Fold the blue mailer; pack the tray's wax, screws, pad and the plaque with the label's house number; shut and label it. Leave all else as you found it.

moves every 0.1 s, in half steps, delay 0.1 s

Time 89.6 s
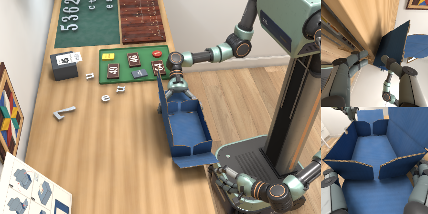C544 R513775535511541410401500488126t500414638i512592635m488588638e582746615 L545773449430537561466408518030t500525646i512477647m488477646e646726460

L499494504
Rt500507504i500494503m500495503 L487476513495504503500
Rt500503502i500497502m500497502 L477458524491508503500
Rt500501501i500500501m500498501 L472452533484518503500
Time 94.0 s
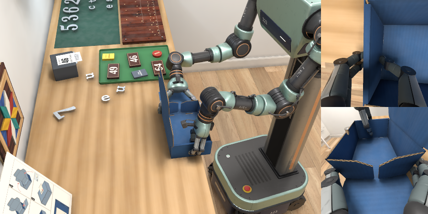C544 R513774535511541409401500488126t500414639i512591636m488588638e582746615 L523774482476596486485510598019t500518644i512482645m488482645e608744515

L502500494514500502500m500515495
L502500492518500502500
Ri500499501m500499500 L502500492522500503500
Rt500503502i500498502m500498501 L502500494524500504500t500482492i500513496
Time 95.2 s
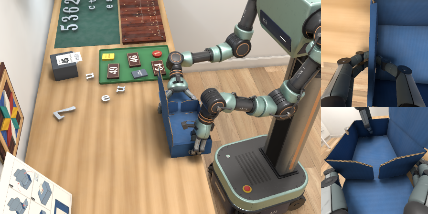C544 R513775536511541409401500488126t500414639i512591635m488588638e582746615 L523774481476596487484510598004t500509642i512488645m488489645e609744513

Rt500503502i500497502m500498501
Rt500502501i500498501m500499500 Lt500490495i500511496m500510496
Rt500501501 L501498504t500496499i500504499m500504499
L501496504t500501500i500499500m500499500
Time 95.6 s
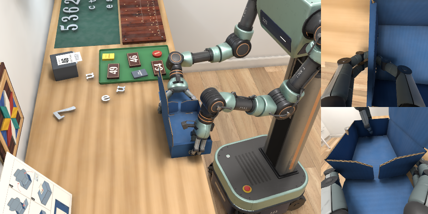C544 R513775535511541410401500488126t500414639i512591635m488588638e582746615 L524774481476596486484510598004t500510642i512488645m488488645e609744514

Rm500499501 L501496504t500502500i500498500m500498500
Rt500503501 Lt500503500i500497500m500497500
Lt500504500i500497500m500497500
Rt500502501i500498501 L501494503t500510501i500491500m500491500
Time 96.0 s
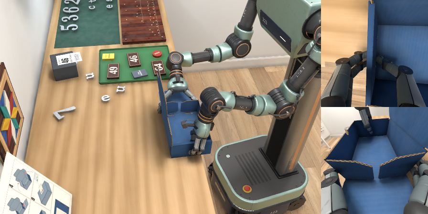C544 R513775535511541409401500488126t500414638i512592635m488588638e582746615 L523774482476596486484510598012t500513643i512484646m488484646e608744515

Rt500503502i500497502m500498501 L498472499506500500500t500511502i500490500m500489500
Rt500505503i500495503m500496502 L494442494515502501500t500510502m500492500
Rm500497502 L492426491518502502500t500506502i500496501m500496501
Rt500504502i500496502 L490424492520502502500i500499501
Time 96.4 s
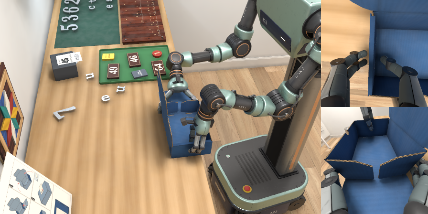C544 R513775535511541409401500488126t500414639i512591635m488588638e582746615 L522767481476597493485504599031t500523644i512475646m488475646e606743511

Rt500503502i500497502m500498501 L486436498525504502500t500502501
Rt500502501i500498501 L480446504528506503500
Rm500499500 L477470518528506503500
Rt500501501i500499501 L477486530527506502500
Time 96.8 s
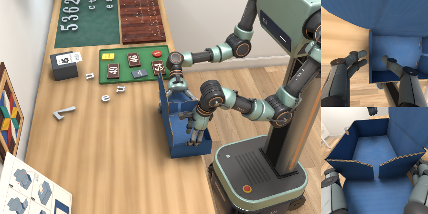C544 R513775535511541410401500488126t500414639i512591636m488588638e582746615 L518754482474596513489484598034t500526646i512475647m488475647e599738497

L487496527516504501500
Rt500503501i500498501m500498501
Rt500503501m500499501
Rt500502501i500498501 L502500501
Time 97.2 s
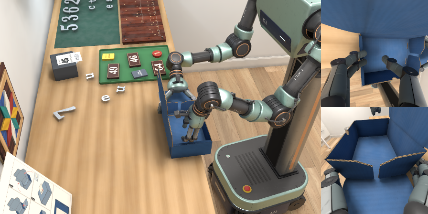C544 R513775535511541410401500488126t500414639i512591635m488588638e582746615 L516754486473594520491477597034t500526646i512475647m488475647e598737496

Rt500503502i500497502m500498502
Rt500505503i500495503m500496502 L503510499
Ri500496503 L506522496
Rt500503502i500497502m500498501 L508526496
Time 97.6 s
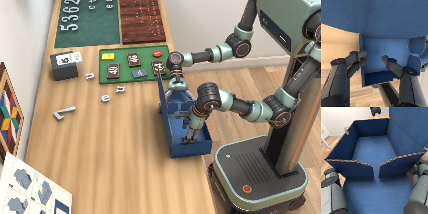C544 R513775535511541410401500488126t500415639i512591636m488587638e582746615 L516756485473594520491477597034t500526646i512475647m488475647e599738496

Rt500502501i500498501 L504520499
Rt500501501m500499501 L502518501
Rt500501500i500499500m500499500 L504522501
L503526503m500494503
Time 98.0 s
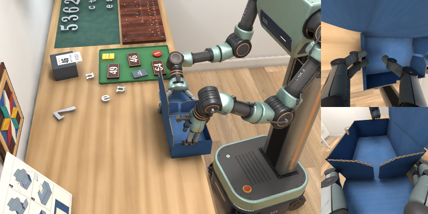C544 R513774535511541410401500488126t500414639i512591635m488588638e582746615 L517759485473594519491478597031t500526646i512475647m488481644e600738496

Rt500501500 L503530503m500492504
Rt500501501i500498501m500498501 L503528505m500490504
Rt500504502i500495503m500496503 Lm500488505
Rt500506504i500494504m500494504 Lm500486506
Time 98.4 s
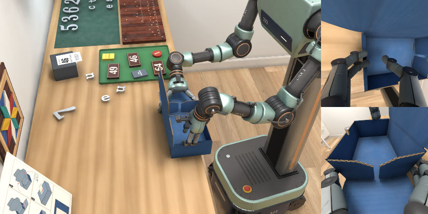C544 R513774535511541409401500488126t500415639i512591635m488588638e581746615 L516759484473594518491479597029t500526646i512476646m488482643e600738496

Rt500505503m500495503 Li500498501m500484506
Rt500503502i500497502m500496502 L504524506t500497500i500501501m500490506
Rt500501500i500499500m500499500 L504496506t500496499i500501500m500494504
R500498500t500499499i500501499m500501499 L504464506506502500500t500492498i500505499m500499502
